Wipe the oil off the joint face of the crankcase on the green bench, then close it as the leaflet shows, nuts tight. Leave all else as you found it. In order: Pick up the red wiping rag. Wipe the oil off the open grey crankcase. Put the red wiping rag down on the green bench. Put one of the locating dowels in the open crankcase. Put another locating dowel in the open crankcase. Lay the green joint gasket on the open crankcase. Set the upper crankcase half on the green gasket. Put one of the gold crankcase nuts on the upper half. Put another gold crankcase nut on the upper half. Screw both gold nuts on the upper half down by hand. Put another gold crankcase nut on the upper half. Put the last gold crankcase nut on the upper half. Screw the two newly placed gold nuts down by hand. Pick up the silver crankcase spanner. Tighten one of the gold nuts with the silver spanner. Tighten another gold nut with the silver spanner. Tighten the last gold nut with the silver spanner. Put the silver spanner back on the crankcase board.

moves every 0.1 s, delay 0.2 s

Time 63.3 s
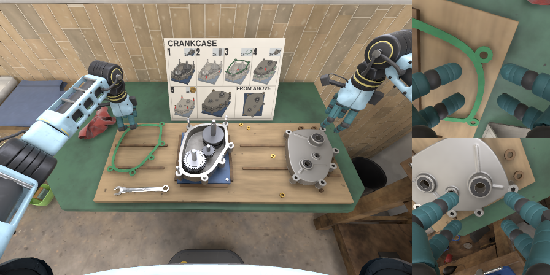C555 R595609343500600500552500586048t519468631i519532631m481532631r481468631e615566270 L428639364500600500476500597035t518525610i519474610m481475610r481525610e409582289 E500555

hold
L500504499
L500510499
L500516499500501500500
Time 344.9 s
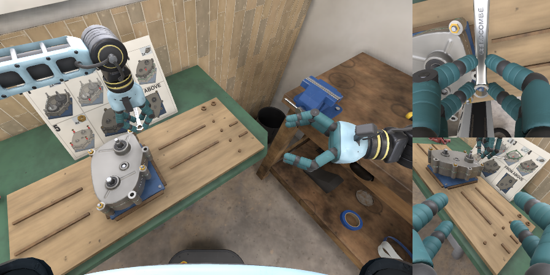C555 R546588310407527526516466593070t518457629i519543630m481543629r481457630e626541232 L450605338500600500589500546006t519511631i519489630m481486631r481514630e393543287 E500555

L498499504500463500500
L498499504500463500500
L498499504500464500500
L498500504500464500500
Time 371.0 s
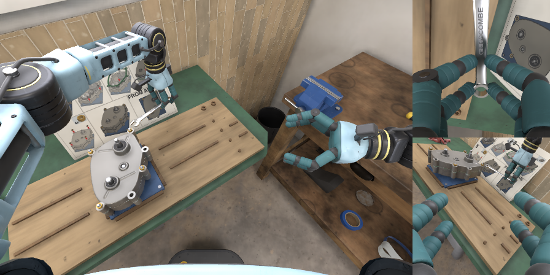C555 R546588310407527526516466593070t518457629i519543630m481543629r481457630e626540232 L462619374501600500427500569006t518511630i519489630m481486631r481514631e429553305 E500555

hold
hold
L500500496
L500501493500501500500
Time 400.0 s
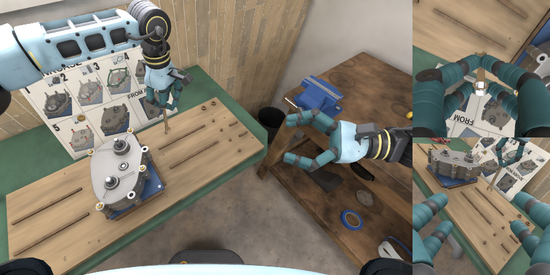C555 R546588310407527526516466593070t518457629i519543630m481543629r481457630e626540232 L471599351500600500452500412000t518506630i519492630m481484631r481515631e414541300 E500555

hold
L499499499500496499500
L498499500500491499500
L497499500499483497500
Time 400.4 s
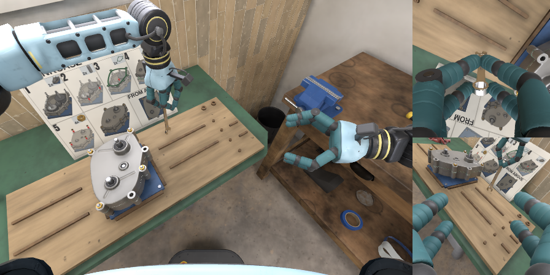C555 R546588310407527526516466593070t518457629i519543630m481543629r481457630e626540232 L471599351500600500452500412000t518506630i519492630m481484631r481515631e413541300 E500555

L496499500499476496500
L496499501499469495500
L496499501499466495500
L496499501499464495500
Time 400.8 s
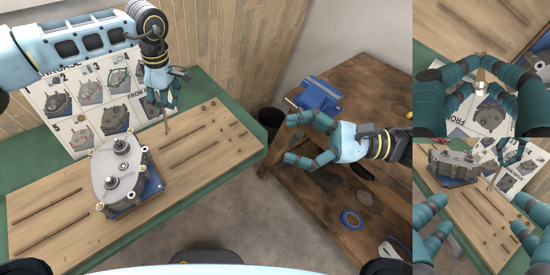C555 R546588310407527526516466593070t518457629i519543630m481543629r481457630e626540232 L470599351503600499471500404000t518506630i519492630m481484631r481515631e412541299 E500555

L496499501500464495500i500504498e491498495
L496499500501464495500e489498494
L495499501502464495500e489497494
L496499500502464495500i500504499e489499494
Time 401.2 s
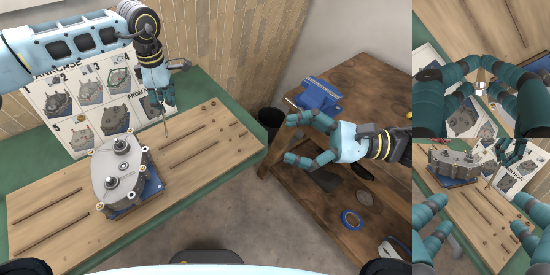C555 R546587310407527526516466593070t518457629i519543630m481543629r481457630e626540232 L469599352509600501513500401000t518506630i519492630m481484631r481515631e409541298 E500555

L495499501502464495500e490498494
L496499500503464495500
L496499500503463495500
L497499500504463496500
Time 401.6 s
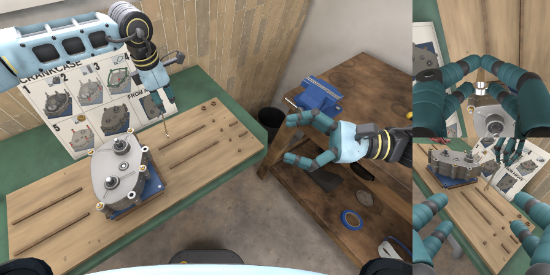C555 R546588310407527526516466593070t518457629i519543630m481543629r481457630e626540232 L468599353513599508553500416000t518506630i519493630m481484631r481515631e405541295 E500555

L497499501504463497500
L497499501504464497500
L497499500505464498500
L497499500505464498500
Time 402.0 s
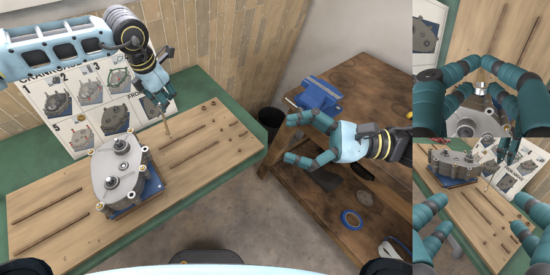C555 R546587310407527526516466593070t518457629i519543630m481543629r481457630e626540232 L468599354512598519584500446000t518506630i519493631m481484631r481515631e403539294 E500555

L497499500505464499500
L497499501505464499500e507492503
L497499501505463500500
L498499501506463500500
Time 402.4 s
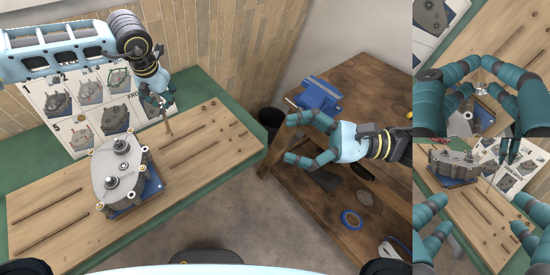C555 R546587310407527526516466593070t518457629i519543630m481543629r481457630e626540232 L466599355504596527599500486000t518506630i519493631m481484631r481515631e403538294 E500555

L498499501506464501500
L498499501505466502500i500503498
L498499501504469502500
L499502499503477501500
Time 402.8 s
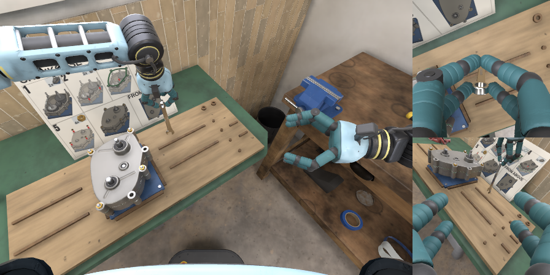C555 R546588310407527526516466593070t518457629i519543630m481543629r481457630e626540233 L465599356491594532596500529000t518506630i519493631m481484631r481515631e408536296 E500555

L501504497502485501500
L502507494
L503508492
L504507489500499500500
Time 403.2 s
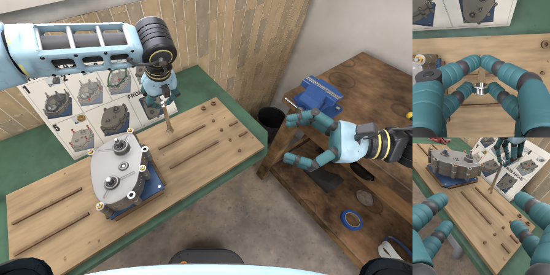C555 R546588310407527526516466593070t518457629i519543630m481543629r481457630e626540232 L465600355481593532585500553000t518506630i519492630m481484631r481515631e412536298 E500555

L506504487
L507502486
L508500485
L508500486
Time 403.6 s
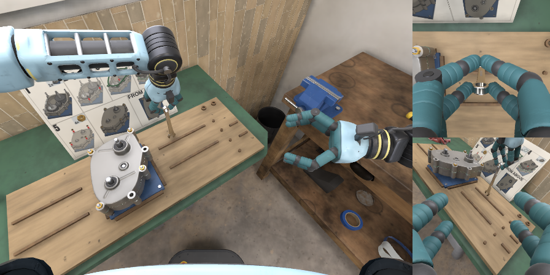C555 R546588310407527526516466593070t518457629i519543630m481543629r481457630e626540232 L467602352480593531584500554000t518506630i519492630m481484631r481515631e412537299 E500555

L507500488
L504500492
hold
hold
